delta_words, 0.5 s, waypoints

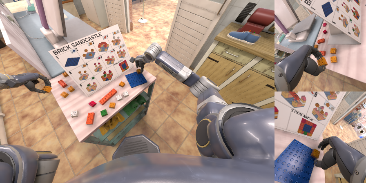R 20 489 513, -1 100 1, -38 -1 92, 45, tips 15 16 124, 24 76 125, 7 76 125, -10 41 60, -22 39 55. L -513 427 292, 0 100 1, -8 0 -100, 25, tips 16 -27 124, 23 -67 125, 6 -67 125, -10 -43 56, -22 -42 51. Base. Camera 1389, 0 84 54, 100 0 0

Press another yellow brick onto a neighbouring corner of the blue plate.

R right 74 up 32 near 58 tipaway 0 open 4t500500500i500503500m500503500r500500505l501500504 L right 145 up 22 near 38 cw 16 close 15t505462482i498521492m499519492r500500500l500500500 B500500500
